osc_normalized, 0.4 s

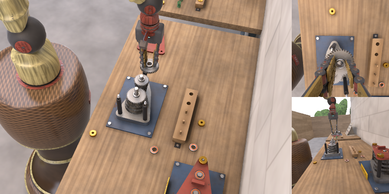R 457 -19 1052, 1 1 -100, 96 -29 0, 26. Camera 385 -898 2018, 4 59 -80, 100 -6 0

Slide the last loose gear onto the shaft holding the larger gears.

[-0.278, -0.366, -0.052, -0.001, -0.010, 0.015, 0.76]
